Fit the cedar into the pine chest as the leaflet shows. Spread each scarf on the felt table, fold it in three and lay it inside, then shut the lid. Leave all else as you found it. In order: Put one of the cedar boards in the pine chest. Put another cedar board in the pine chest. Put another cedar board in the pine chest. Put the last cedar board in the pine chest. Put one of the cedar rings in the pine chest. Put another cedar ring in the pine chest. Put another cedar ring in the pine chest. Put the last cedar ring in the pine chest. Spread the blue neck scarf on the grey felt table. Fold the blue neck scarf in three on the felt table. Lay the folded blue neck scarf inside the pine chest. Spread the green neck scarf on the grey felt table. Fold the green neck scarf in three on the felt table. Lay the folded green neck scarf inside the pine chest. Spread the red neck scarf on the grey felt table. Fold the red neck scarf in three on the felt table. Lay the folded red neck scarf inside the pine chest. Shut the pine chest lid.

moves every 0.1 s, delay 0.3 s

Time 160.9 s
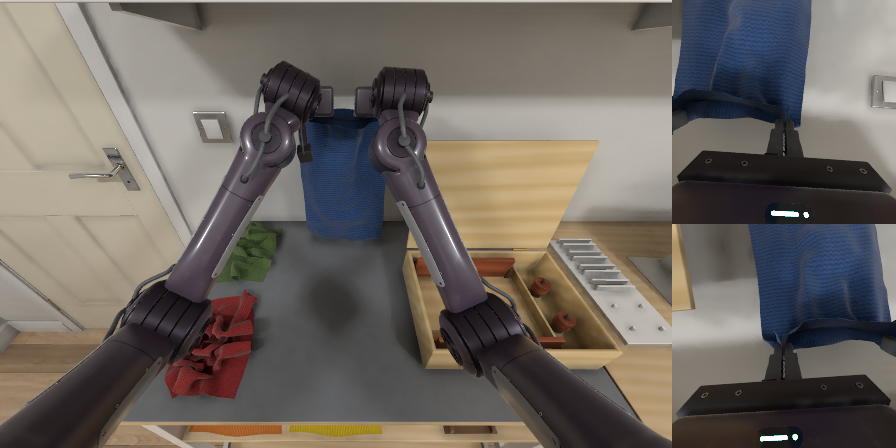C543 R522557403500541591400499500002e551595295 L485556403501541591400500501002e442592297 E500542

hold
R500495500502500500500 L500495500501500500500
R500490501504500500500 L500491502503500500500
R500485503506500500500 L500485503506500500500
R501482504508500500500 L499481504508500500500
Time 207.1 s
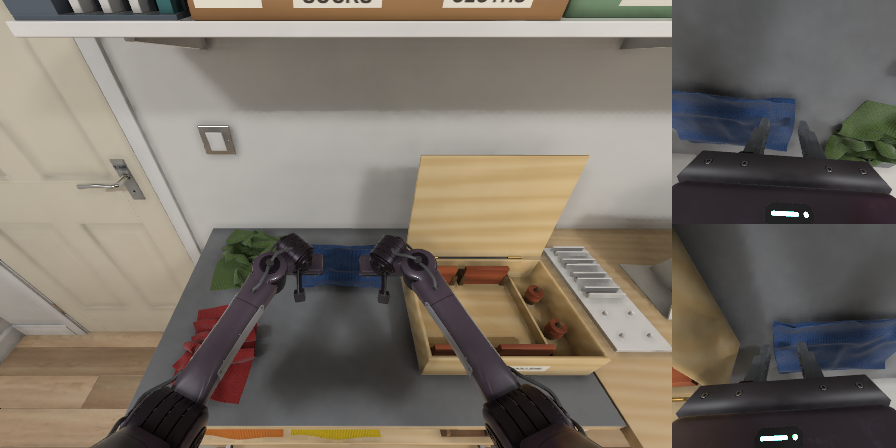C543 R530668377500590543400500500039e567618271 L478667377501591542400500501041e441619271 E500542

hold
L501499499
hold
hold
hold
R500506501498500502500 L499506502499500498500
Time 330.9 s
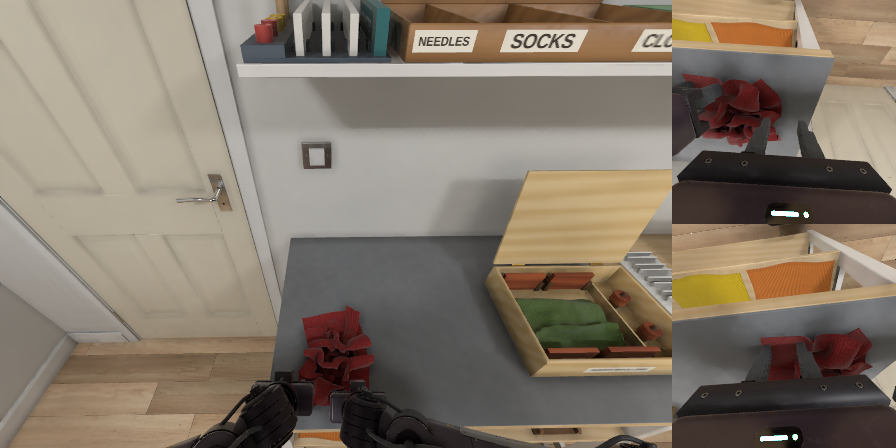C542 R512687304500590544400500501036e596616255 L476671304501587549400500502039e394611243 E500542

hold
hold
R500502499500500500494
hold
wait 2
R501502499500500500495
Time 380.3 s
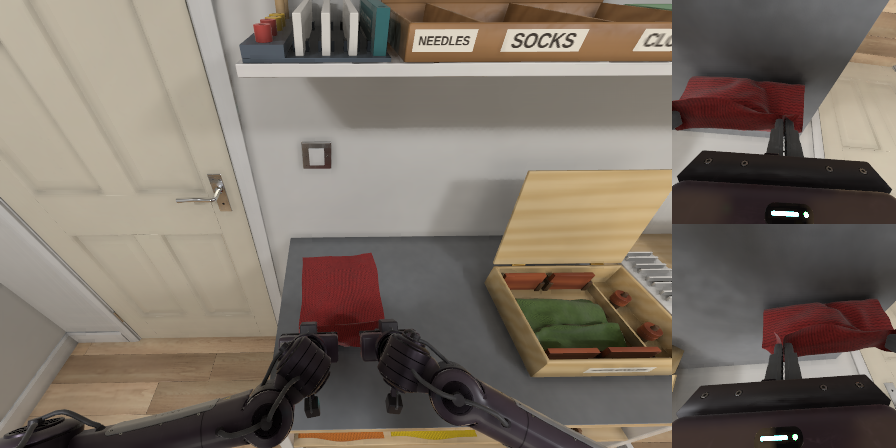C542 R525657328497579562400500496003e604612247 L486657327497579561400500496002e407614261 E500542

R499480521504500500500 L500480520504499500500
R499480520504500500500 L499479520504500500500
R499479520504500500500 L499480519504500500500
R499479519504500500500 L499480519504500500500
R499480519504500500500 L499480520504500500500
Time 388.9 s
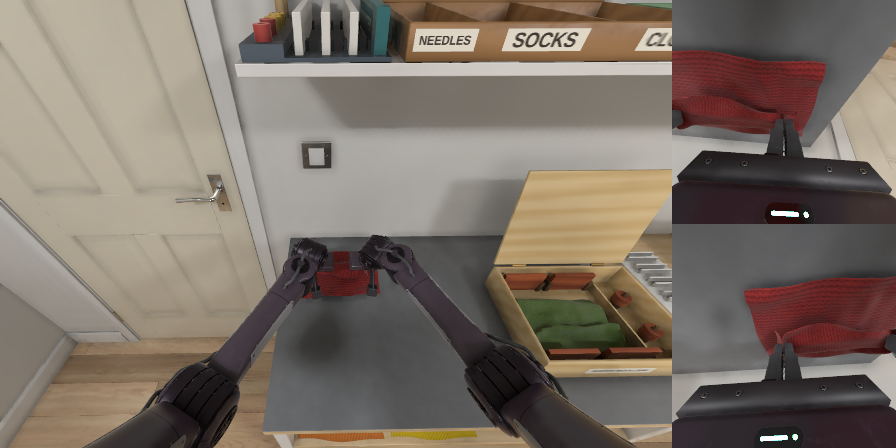C543 R523676389497587548400500494003e561611282 L484676387497588548400500494002e452615277 E500542

R500506486498500499500 L500507486
R500507485498500500500 L500508485498500500500
R500506486498500500500 L500507486
R501505488 L500505488499500500500
R500503492499500500500 L500504491499500500500
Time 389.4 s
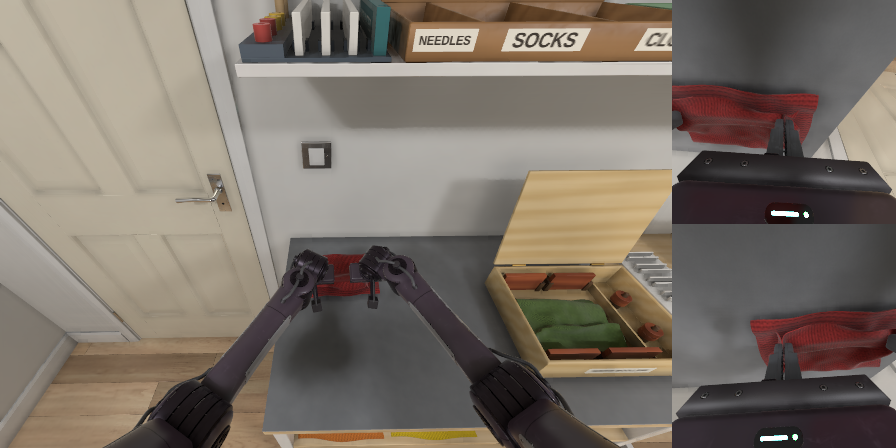C543 R523681381498590544400500494003e563614278 L484681379497590544400500494002e449618272 E500542

R500506495 L500505495
R500507498 L500506498
R500506499 L500505499
R500503499 L500503499
R500501498 L500501499
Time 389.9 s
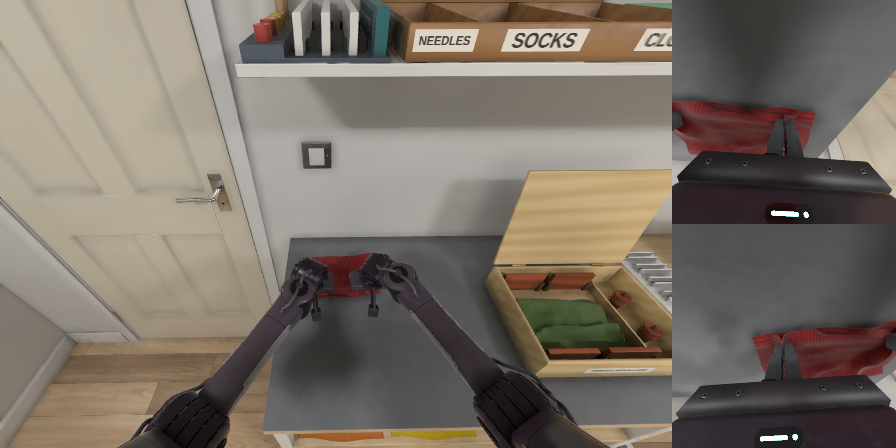C542 R523685377498591542400500494003e564617275 L484685375497591542400500494002e449620269 E500542

R500500498500499500510 L499501499500500500510
R502500499500499500507 L498501499500500500507
R504500500500500500513 L496500499500500500514
R505500500 L494500499
R505500499500500500521 L494500498500499500511
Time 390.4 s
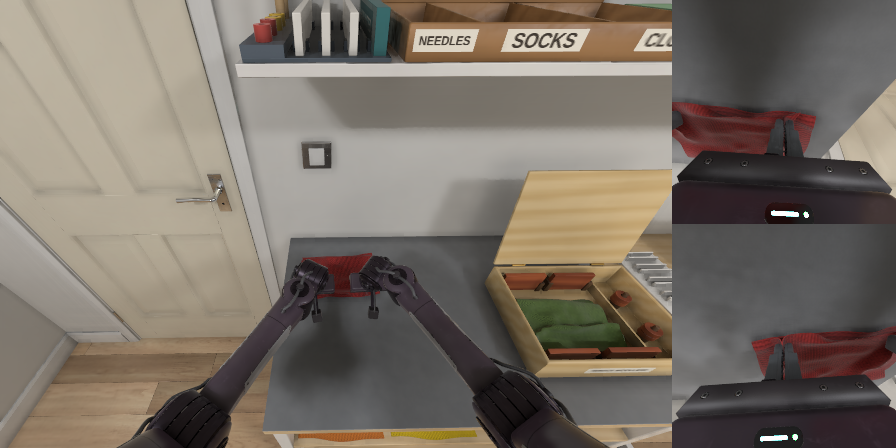C542 R523686377497591542400500494003e564617275 L484686375497591542400500494002e449620270 E500542

R504500499 L495500498
R505500499500500500521 L494500499500500500523
R505500499 L495500499
R505500499500501500508 L495500499500500500508
R504500499 L496500499
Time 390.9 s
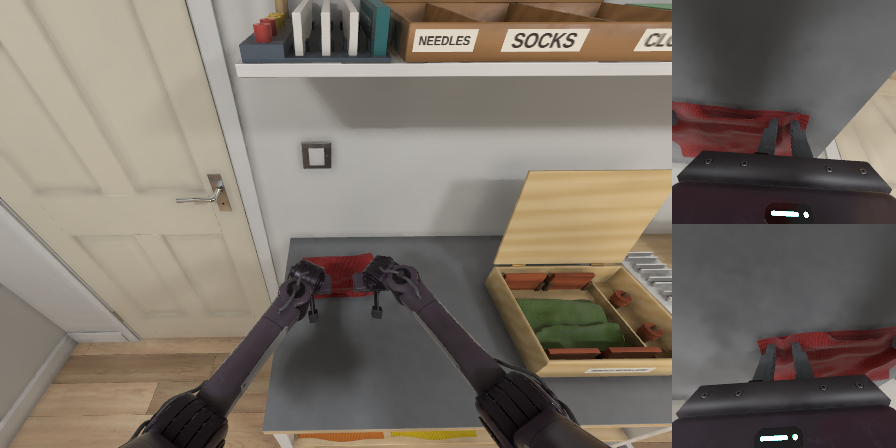C542 R525686378497591542400500493030e565617275 L482686374497591542400500493025e448621269 E500542

R503500499 L497500499
hold
L498500499
R500497499 L498497499
R501493499 L498494499
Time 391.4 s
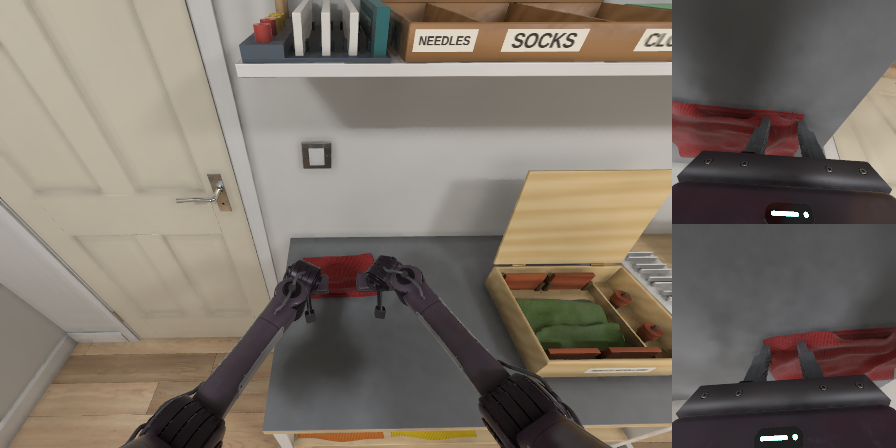C542 R528686378497591542400500494039e566617275 L480686374497591542400500494039e447621268 E500542

R501489500499499500500 L498489500499500500500
R502486501 L497486500
R503486502499500500500 L497486501499500500500
R503489501 L497490501
R501494500
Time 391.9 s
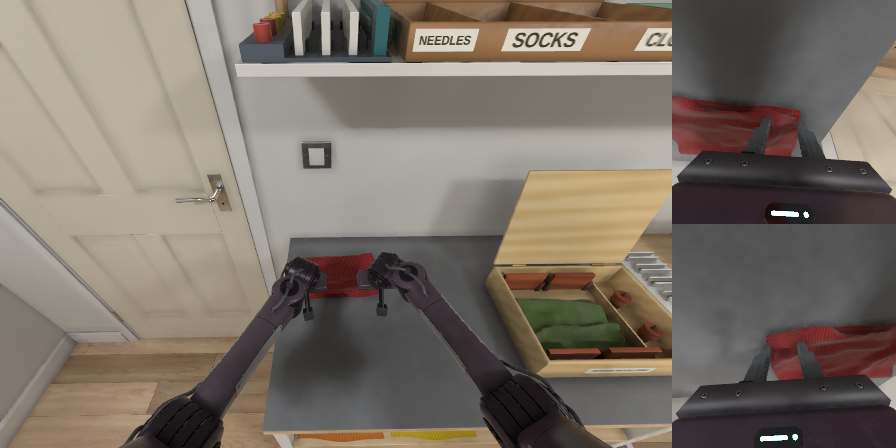C543 R528683378497591541400500494039e566617274 L479683374497591541400500494039e447621268 E500542

hold
R500499499
hold
hold
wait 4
R502505501499500501500 L498505501499500498500
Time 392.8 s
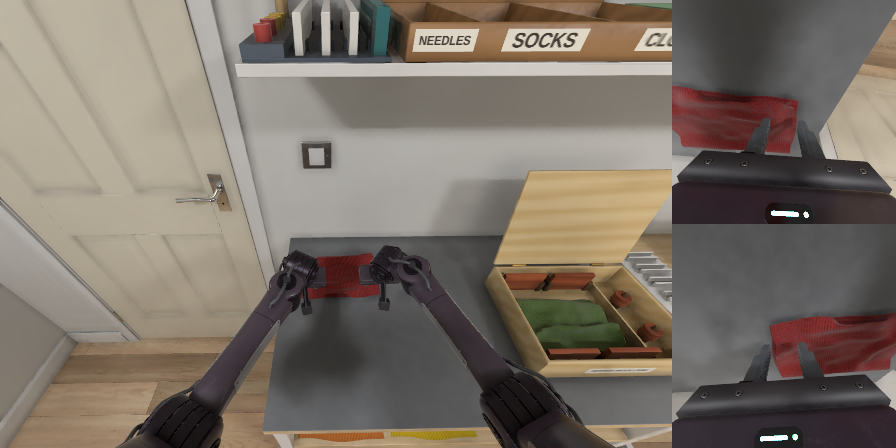C542 R529680378497591541400500494039e566616275 L478680375497591541400500493039e446621268 E500542

R504510503498500502500 L497511503498500497500
R502511503498500503500 L499512502498500497500
R500509500498500502500 L500509500499500497500
R500506498499500501500 L500507498
R500504498 L500505498
R500504498 L500504498
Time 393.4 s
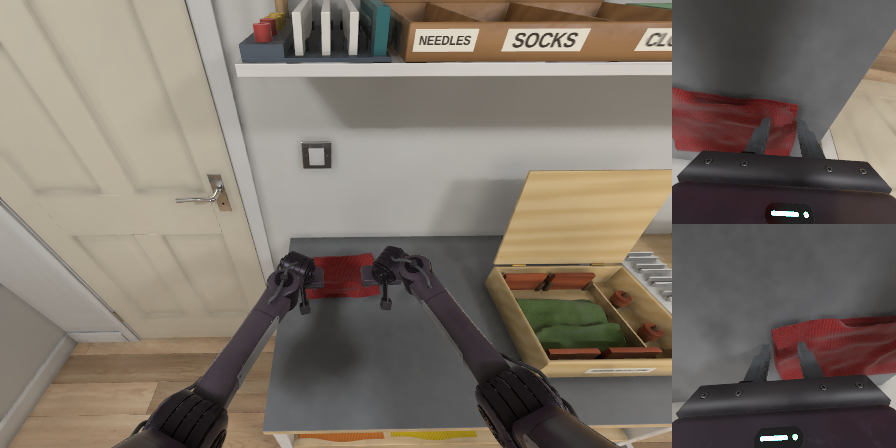C543 R530684380494592538400496494039e565615276 L478685376501592538400503493039e448620270 E500542

R499503499 L499503498
hold
R500500498500500500496 L499502499499500500494
R499500498 L500502499
R499500499499500500490 L501501498500500500490
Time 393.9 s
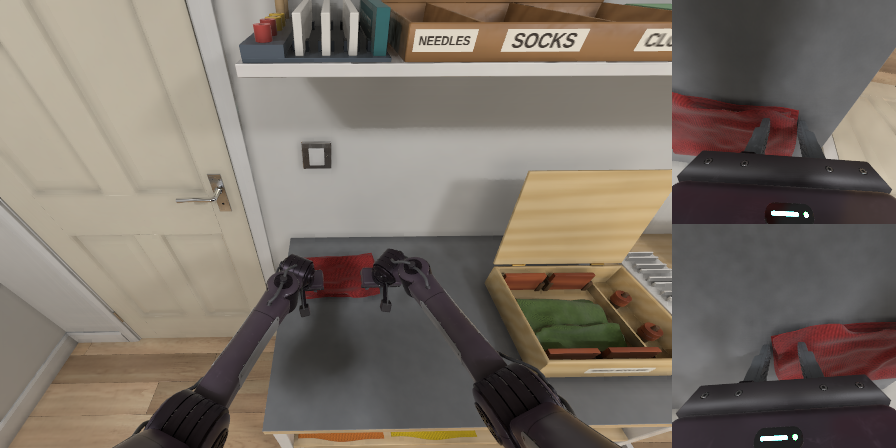C542 R530687380494592538400496494039e564615278 L478687376502592538400505493039e449620270 E500542

R498500499 L502501498
R496500498500500500485 L501501499500500501491
R496500498 L503501499
R497500499500500500493 L502502498499500500495
R495500499 L503501498
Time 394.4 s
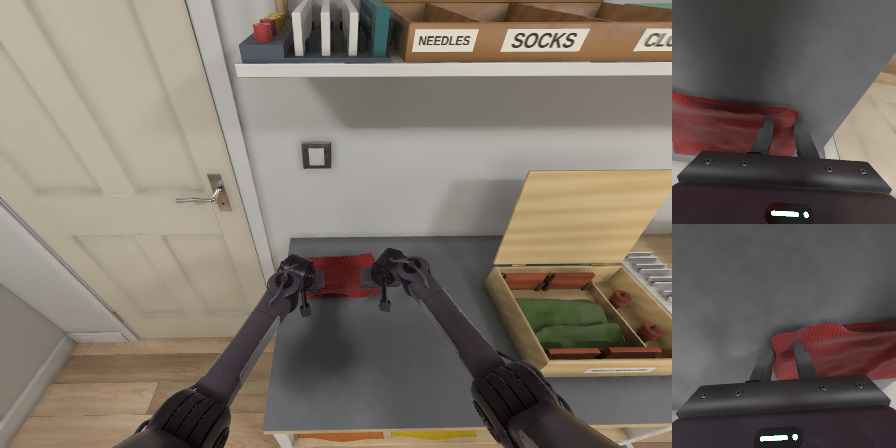C542 R529687380494593537400495494024e563615278 L479687377502592538400505494023e449620270 E500542

R496500498500500500494 L503501499500500500494
R496500498 L504501499
R497500499500500499496 L503501499500500501496
R496500499 L503501499
R497500499500500500500 L503502499
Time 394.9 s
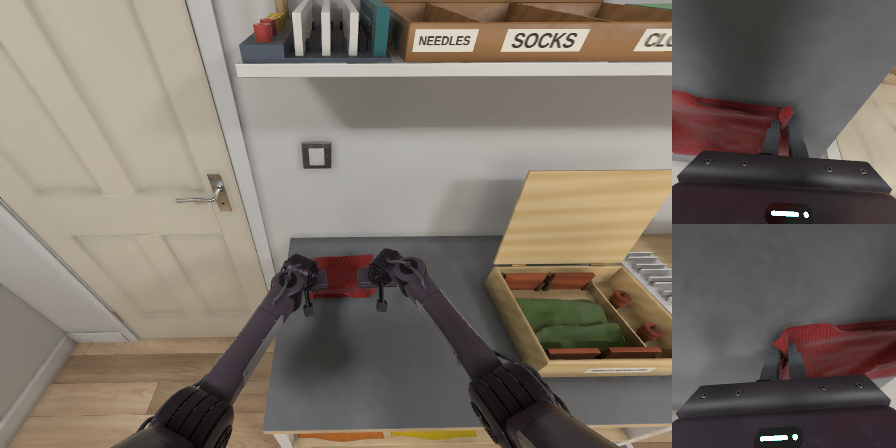C542 R527687380493593537400495494011e562615278 L481687377502592538400505493011e450619271 E500542

hold
hold
hold
hold
R499500499
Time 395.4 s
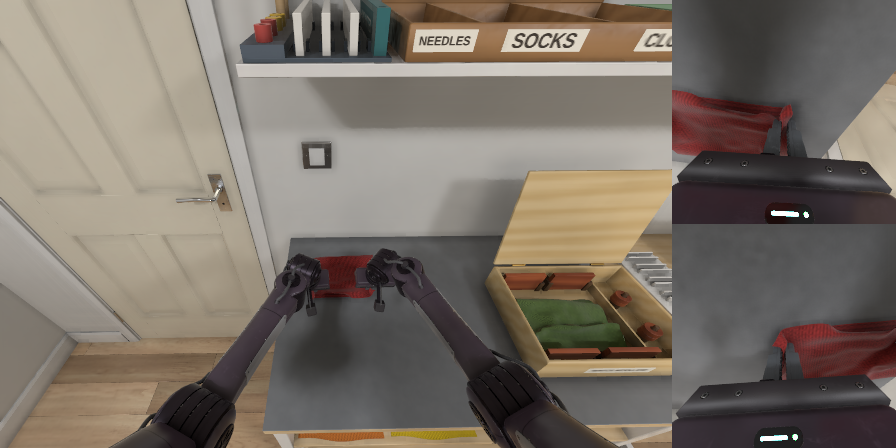C542 R526687380494593537400496494006e562615278 L482687377501592538400504493008e451619272 E500542

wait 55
R499496499501500500500 L501498498
R499492499502500500500 L501493498501501500500
R500486499503500500500 L500487498502501500500
R500481498503500501500 L499482498503500500500
R500479497503500501500 L499480498504500500500
R500480497504501500500 L499480498504500500500
R500480497504501500500 L499480497504500500500
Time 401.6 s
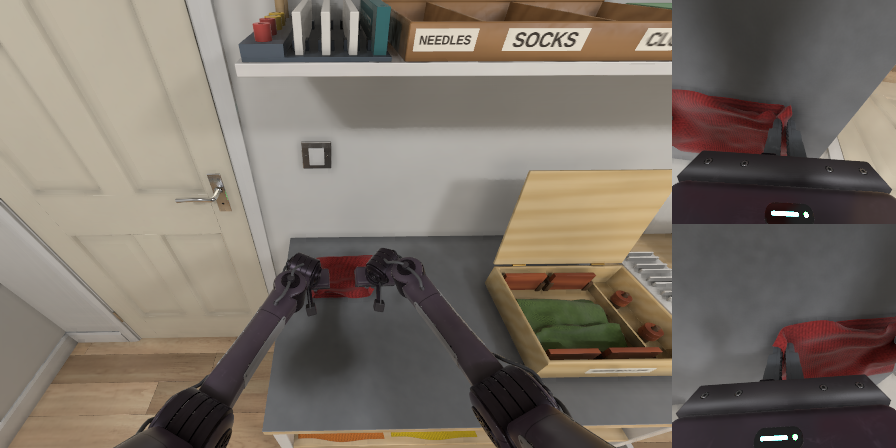C543 R526684379494592539400496494006e563616276 L482684376502592539400504494007e450620270 E500542

R499480496504500500500e508501497 L499481496504500500500
R499479494504500500500 L498479495504500500500
R500478492505501500500 L499477494505500500500
R499477491506501500500 L500477493506500501500
R499476491506501500500 L498477491505500501500
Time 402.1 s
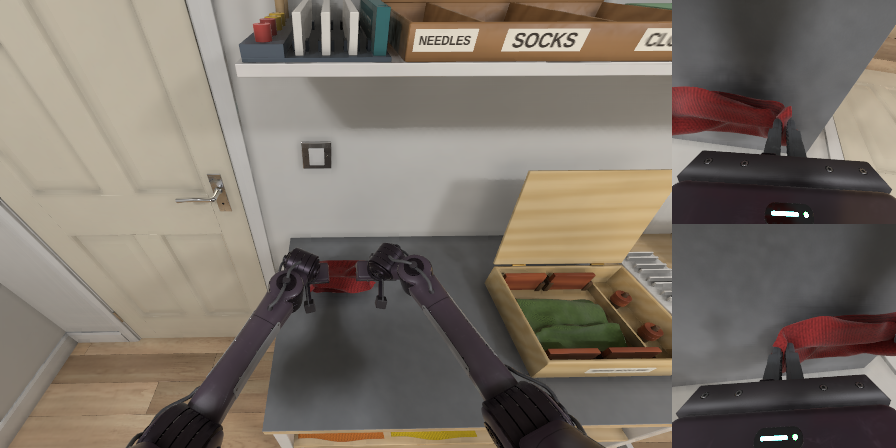C542 R526673378494589546400496494006e567618272 L482673375502589546400505494007e446622266 E500542

R499477491505501501500 L499477491505501500500
R499478491505501500500 L499477492506501500500
R499477491505501500500 L499478492506500500500
R499477491505501500500 L498477492505500500500
R500477491506501500500 L499477492505500501500
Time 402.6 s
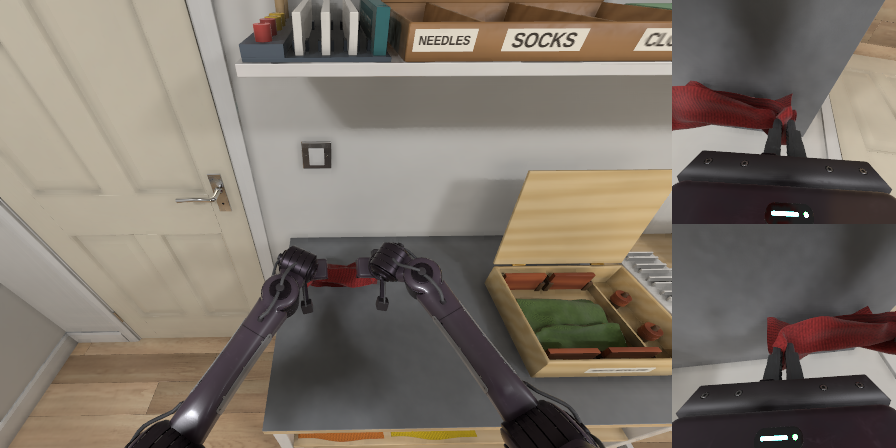C542 R525660374494584554400496496006e572621266 L481661372501584555400505495007e441625261 E500542

R500477491506501500500 L499477492506501501500
R499476491505500500500 L498475493506501500500
R499475492505501500500 L499475493505500500500
R500474493506501500500 L499474494505500500500
R499474493506501500500 L499474494506500501500
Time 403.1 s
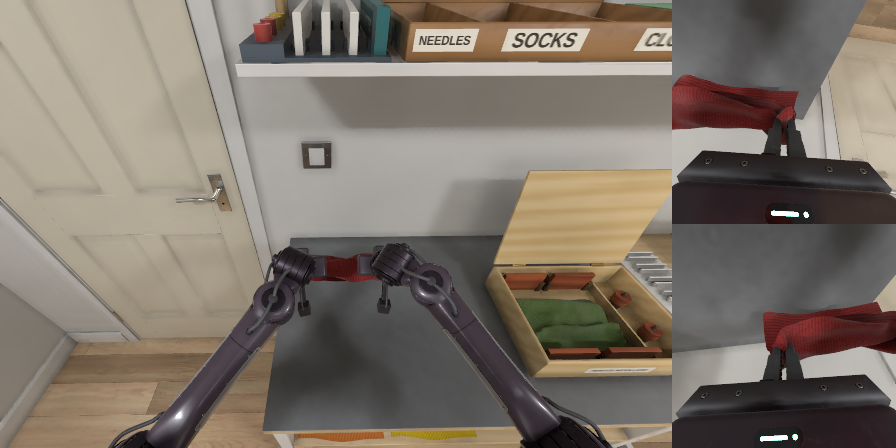C542 R525648369495578563400496497006e578621262 L481649368501577563400504497007e433625258 E500542

R499474493506501500500 L499474494506500501500
R499474493506501500500 L499474494506501500500
R499473493506501500500 L499473494506501500500
R499473493506501500500 L499473494506500500500
R500473493505501499500 L499473494505500500500
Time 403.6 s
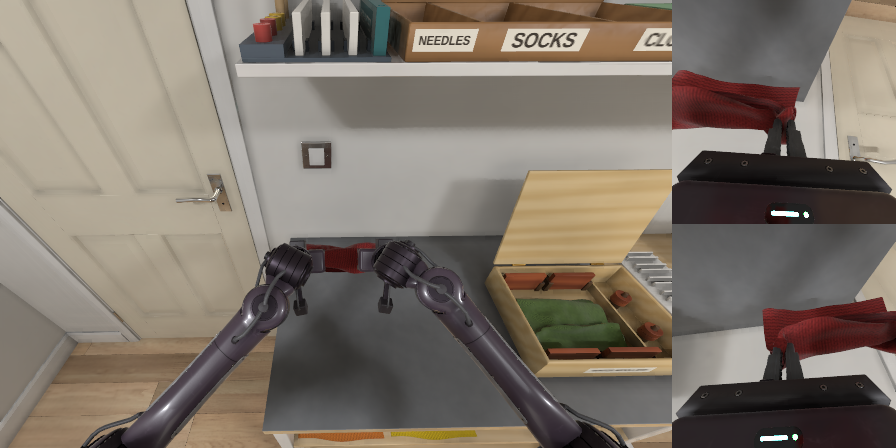C542 R525633365496570572400496498006e584620260 L480633365501570572400504498007e424623259 E500542

R500474494505501500500 L499475494505500501500
R499479495505501500500 L499479495505500501500
R499485496 L500485497504501500500
R500492497502500500500 L500492498
hold
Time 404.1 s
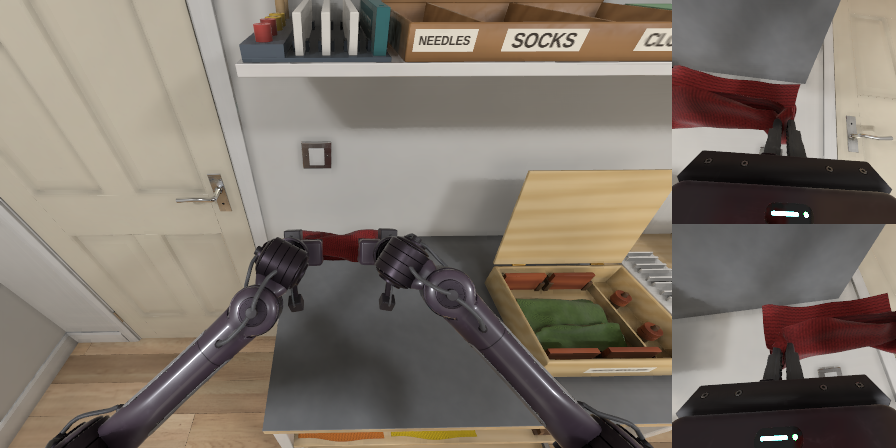C542 R525620363497563578400496499006e587617262 L480621362501563578400504499007e418619262 E500542

hold
hold
hold
hold
hold
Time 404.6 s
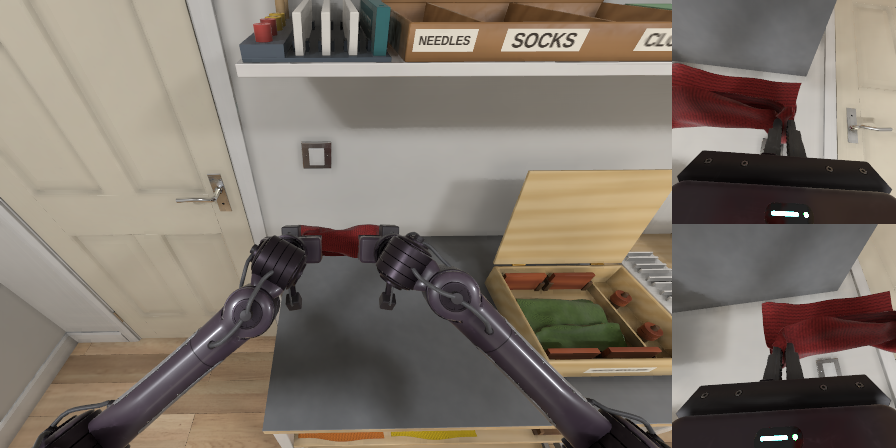C542 R524616362497560580400496499006e589616263 L480617362502560580400504500007e416618263 E500542

hold
hold
hold
R500499499
hold
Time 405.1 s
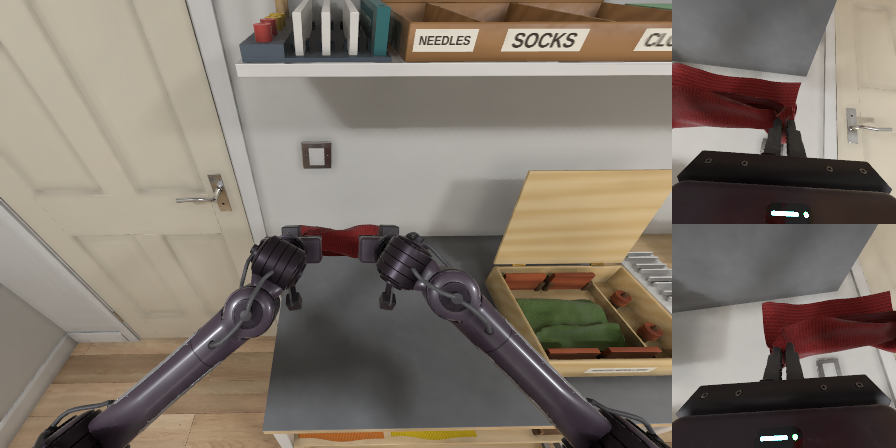C542 R524616362497560580400496499006e589616263 L480617362502560580400504500007e417618263 E500542

hold
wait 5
B500499500
B500495500
B500489500
B500482500
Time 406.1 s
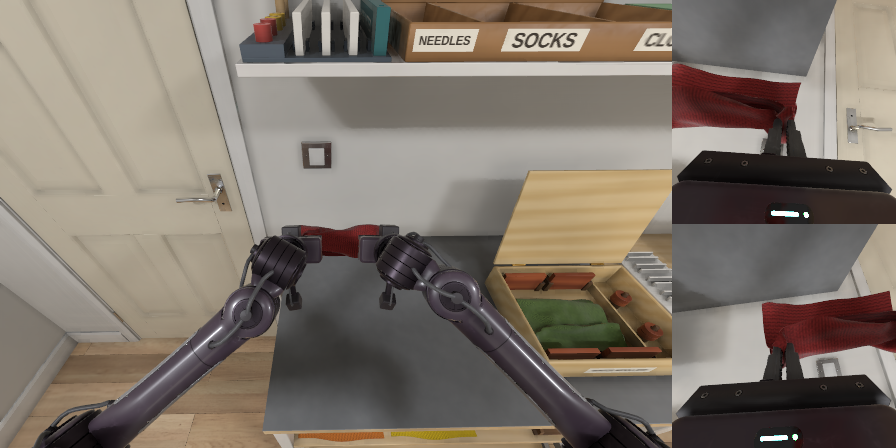C542 R524616362497560580400496499006e589616263 L480617362502560580400504500007e417618263 E500542

B499476500
B499470500
B500465499
B500460499
B499455500
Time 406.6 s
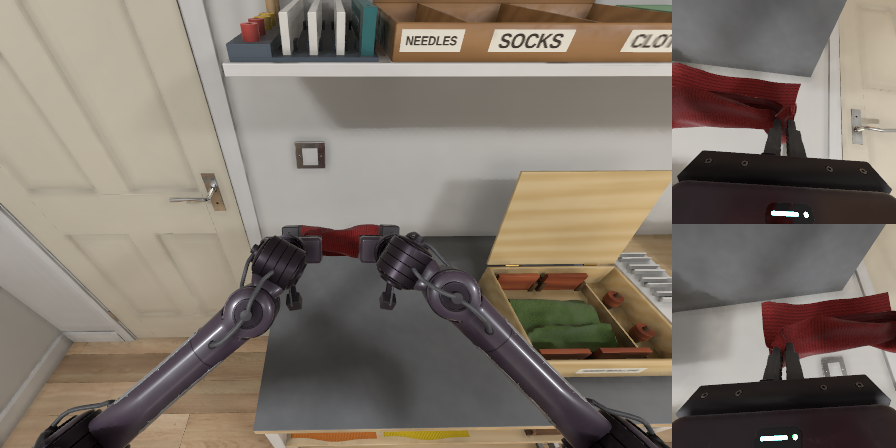C542 R525616362497560580400497499006e590616262 L480617362502560580400504500007e418618263 E500542

B499450500
B499446500
B499443499
B499440499
B499437499
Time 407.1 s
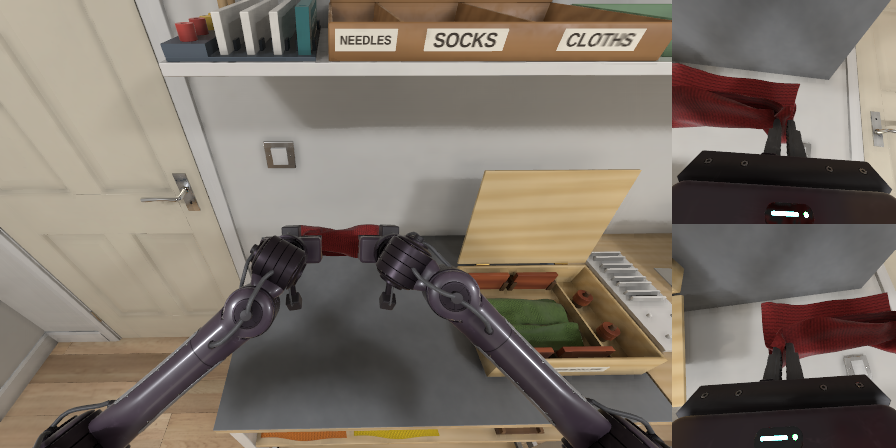C542 R525616362497560580400496499006e593616263 L480617362502560580400504500007e420618263 E500542

B499436500
B499434500
B499434500
B499433499
B499434499
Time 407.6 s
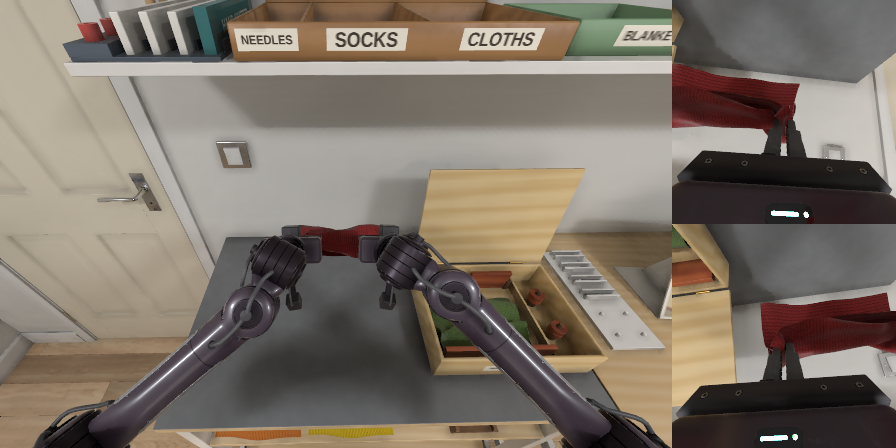C542 R524616362497560580400496499006e589616263 L480617362502560580400504500007e417618263 E500542

B499435500
B499437500
B499439499
B499441499
B499445500
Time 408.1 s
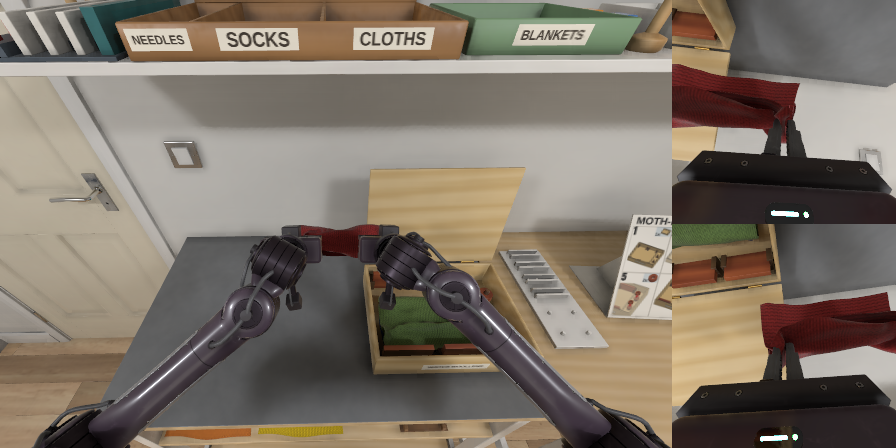C542 R524616362497560580400496499006e589616263 L480617362502560580400504500007e416618263 E500542

B499448500
B499453499
B499457499
B500463500
B500468500
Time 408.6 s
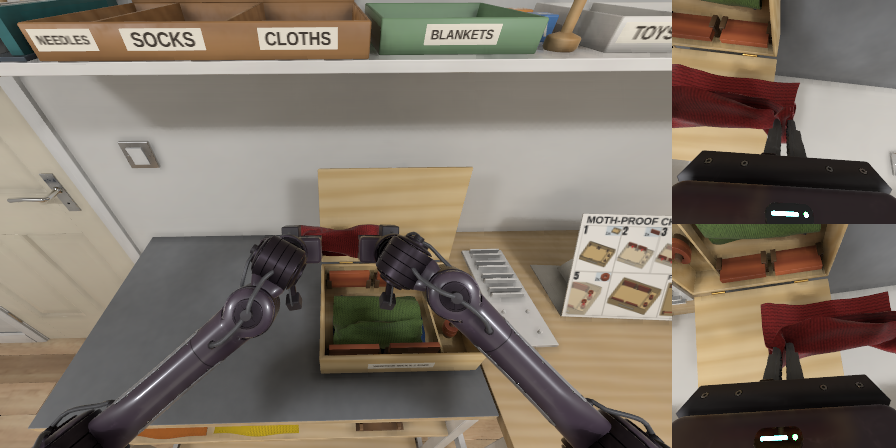C542 R524616362497560580400496499006e591616263 L480617362502560580400504500007e418618263 E500542

B500474500
B499479500
B500486500
B500492500
hold
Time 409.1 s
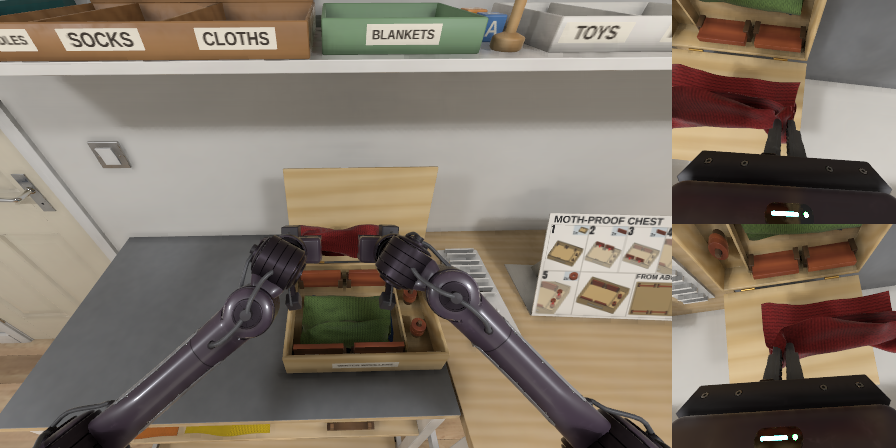C542 R524616362497560580400496499006e588616263 L479617362502560580400504500007e416618263 E500542

hold
hold
hold
hold
hold
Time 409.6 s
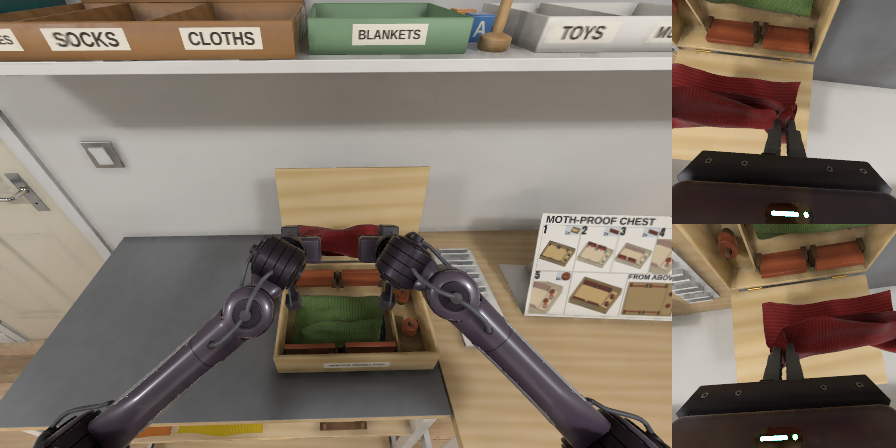C542 R524616362497560580400496499006e589616263 L480617362502560580400504500007e417618263 E500542

hold
hold
hold
hold
hold
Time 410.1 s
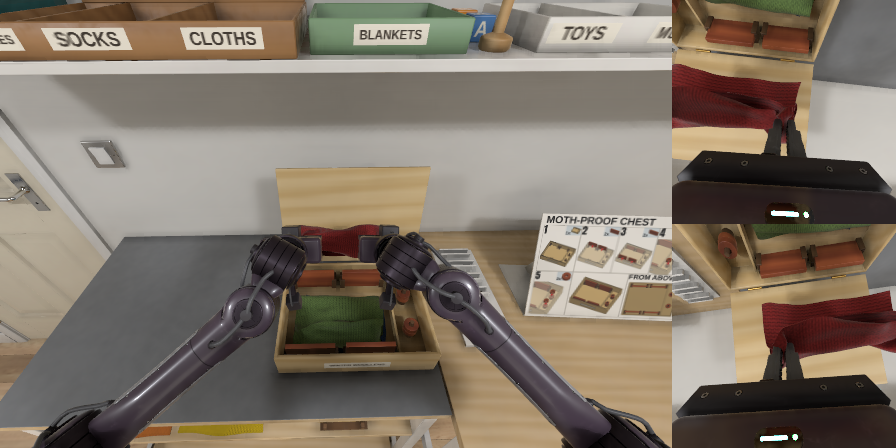C542 R524616362497560580400496499006e589616263 L480617362502560580400504500007e416618263 E500542

hold
hold
hold
hold
R500504499499500500500 L500504499499500500500
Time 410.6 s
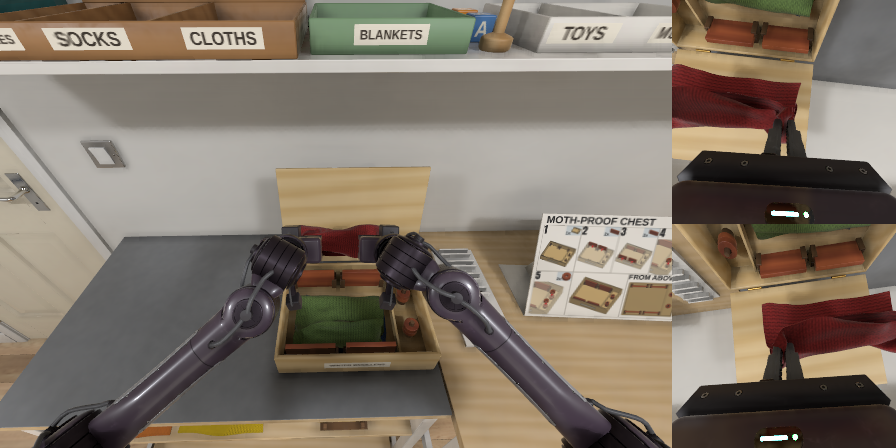C542 R524616362497560580400496499006e589616263 L480617362502560580400504500007e417618263 E500542

R500510500497500500500 L500510499497500500500
R500516500495499500500 L500516499494499500500
R500520501493499499500 L500520499493499501500
R500523501492499499500 L500523500493500501500
R500522501493500499500 L500523500493500500500
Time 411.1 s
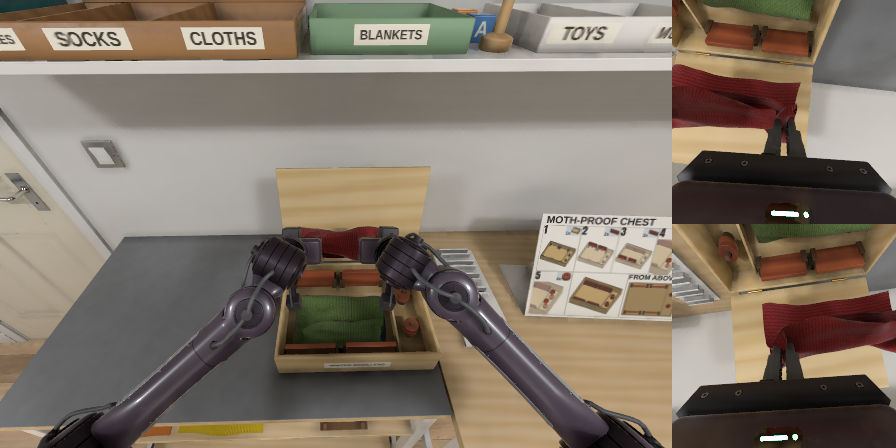C542 R524619362497562579400496499006e588617262 L480619362502562579400504500007e418619262 E500542

R500522501493500499500 L500521500492499500500
R501521501493499500500 L500520500492499501500
R500520501493499500500 L501520501493500501500
R500519502493500499500 L500519502493500500500
R500518503492500499500 L500517502493500500500
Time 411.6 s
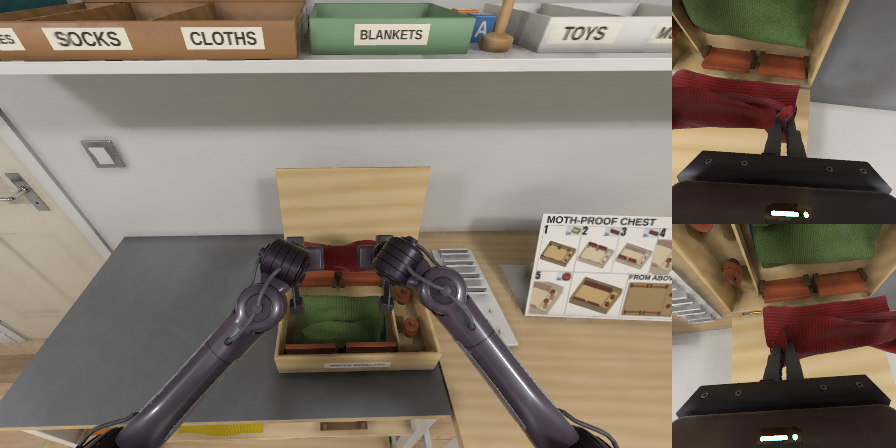C542 R524631363497572569400498498006e579622259 L480631362501572569400503498007e426623259 E500542

R500517502492500499500 L500517502492500501500
R500517502493500499500 L499517502492500501500
R501517502493500499500 L500516502493500500500
R501513502494500499500 L500513501495500500500
R500508501496500500500 L500508501496500500500
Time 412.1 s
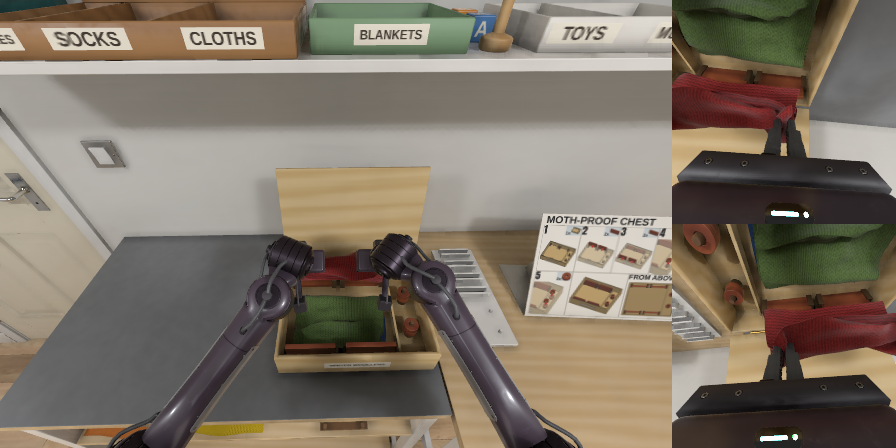C542 R524642365497581558400498498006e569624260 L480642364500582558400501498007e435625259 E500542

R500504500498500500500 L499503500
hold
hold
hold
L500500499
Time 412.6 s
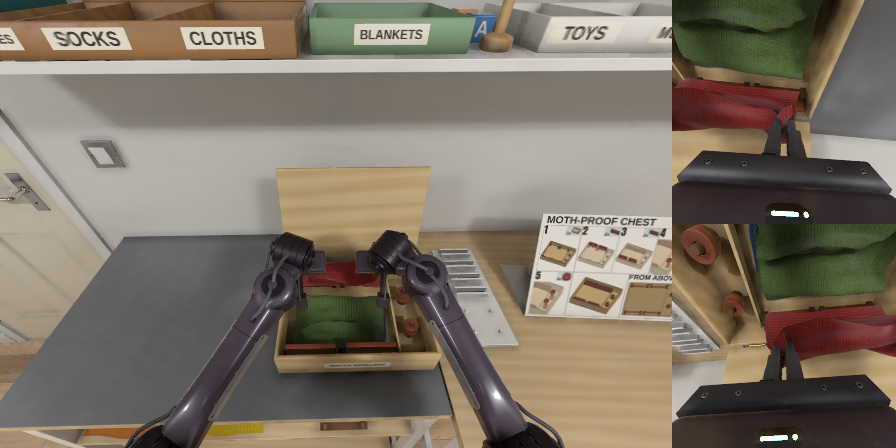C542 R525648366498587550400499498006e564624261 L480648365500587550400501498007e440625260 E500542

hold
hold
R501499499
hold
hold
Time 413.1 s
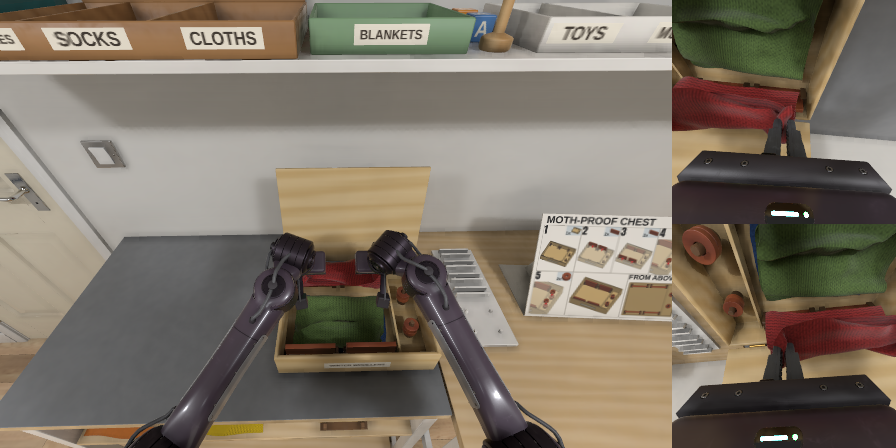C542 R525648366498587550400499497006e564624262 L480648365500587550400501497007e440625260 E500542

hold
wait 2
R500503498 L499503498499500501500
R500507498499500499500 L499507498
R500512497497500499500 L500511498498500500500
R501514497497500500500 L500515497497500500500
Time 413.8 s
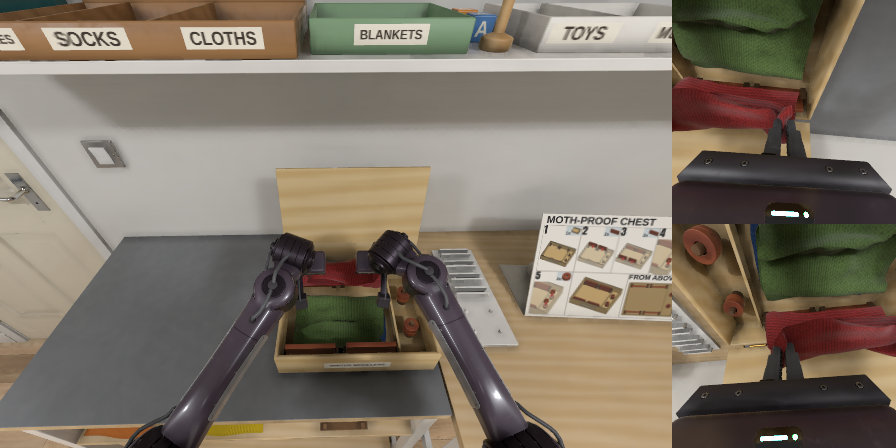C542 R525648366498586550400499497006e564624261 L480649365500587550400501497007e440625260 E500542

R501516495496500500500 L499517495496500501500
R500516494496500499500 L499516493496500501500
R500515492497500499500 L500515492497500500500
R500513490497501500500 L500513490497500500500
R500512488497501500500 L500512488496500500500
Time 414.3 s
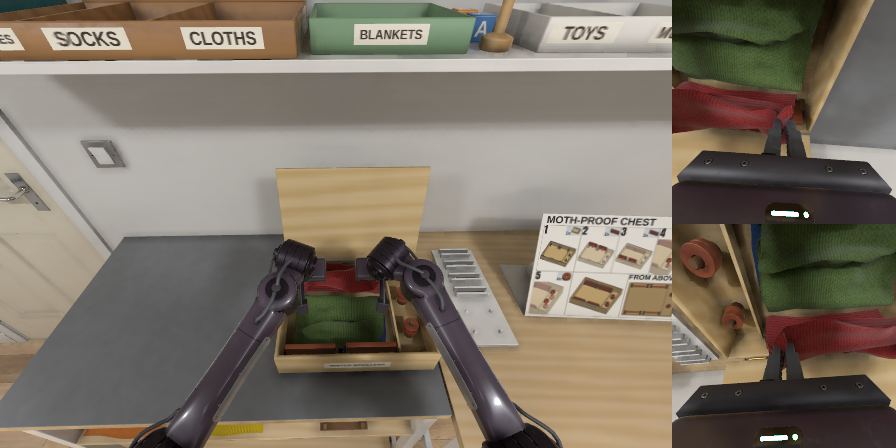C542 R525656365498589545400500497006e564624261 L480656364499589545400500497007e441625259 E500542

R500512486497500500500 L500512487496500500500
R500512486496500500500 L499512486497500500500
R500511486496500500500 L499511485497500500500
R500510485497500499500 L499511485497500500500
R500510485498500499500 L500510485497500500500
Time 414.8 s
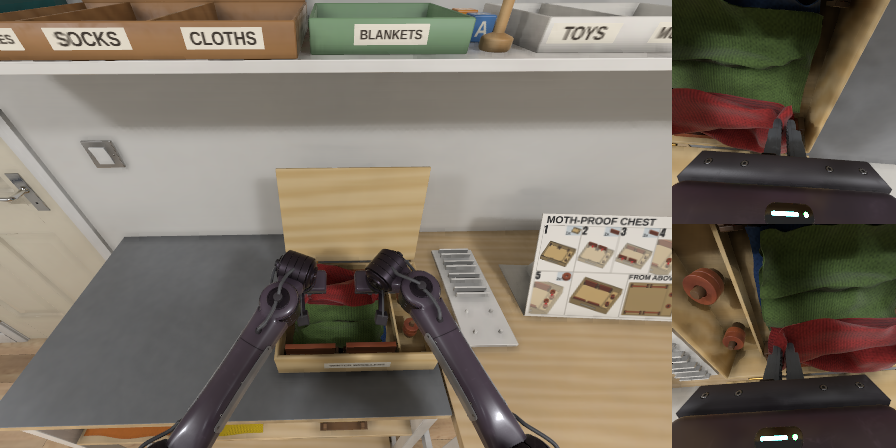C542 R525664359499592539400500498006e564626258 L480664358499592539400500497007e442627256 E500542

R501510485498500500500 L500509484497500500500
R501510484497500500500 L500509484
R500509484497500500500 L500510485498500500500
R500509485498500500500 L500510485497500500500
R500509486498500500500 L500509486497500500500
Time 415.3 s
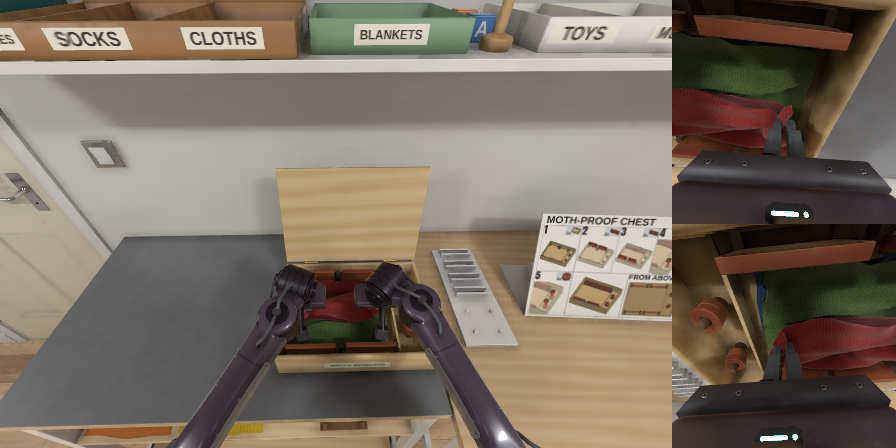C542 R525670352499594534400500498006e564627253 L480670350499594534400500497007e442628251 E500542

R500510486497500500500 L500509486
R500509487 L499509487498500500500
R500508488498500499500 L499509488
R501508489498500499500 L500508489498500501500
R501508489498500500500 L500507489498500501500
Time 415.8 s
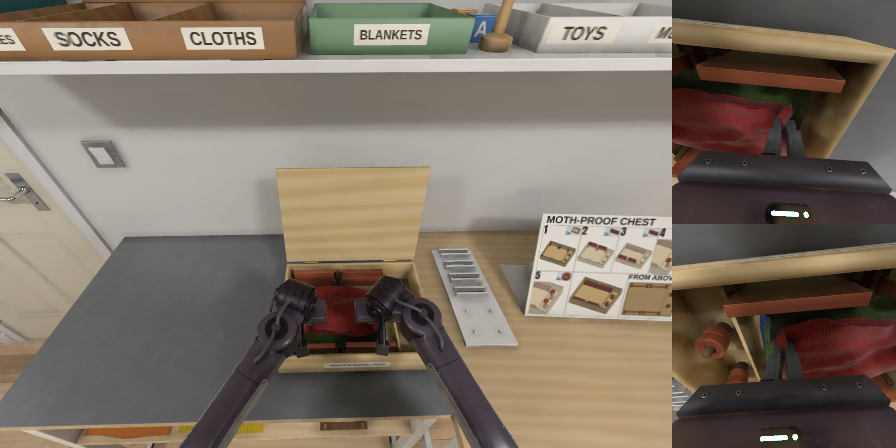C542 R525676344499596529400500498006e564629248 L480675343500595530400500497007e441629246 E500542

R500506491498500500500 L499507491498500500500
R500504494 L499505493
R500502496
hold
hold
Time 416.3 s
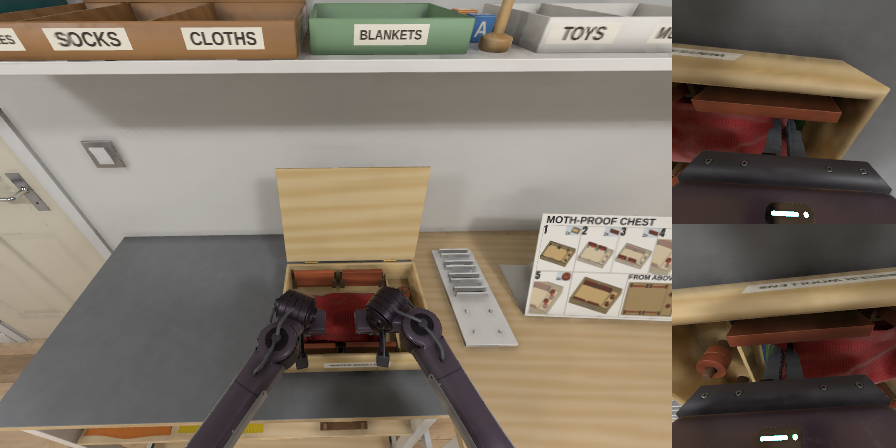C542 R525680339499596526400500498006e565629245 L480680338499597526400500497007e440630243 E500542

L500500499
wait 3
R500501498 L499500498
R499503496 L499502496
R499503496 L499503496
R500503497500500500508 L499503496500500500506
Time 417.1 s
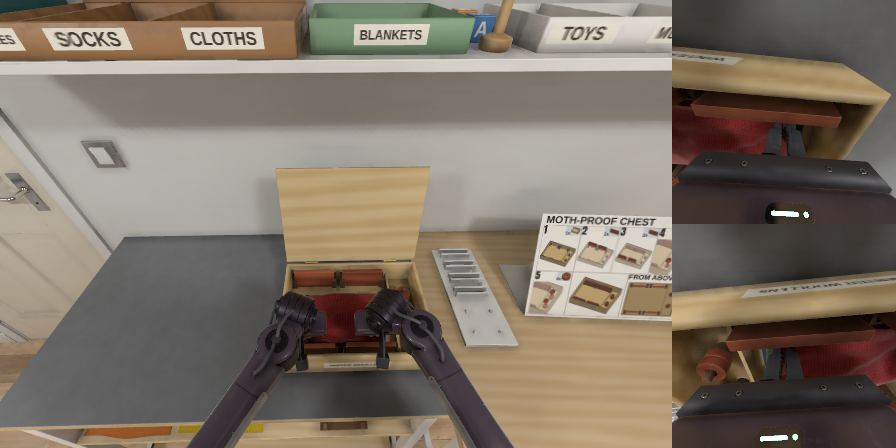C542 R525680339499597526400500498006e565629244 L480680337499597526400500497007e440630242 E500542

R502502498 L498502497
R503500498500500500515 L496501499500500500513
R504499499 L495500499
R504499499500500500507 L496499499500500500507
R504499499 L496499499
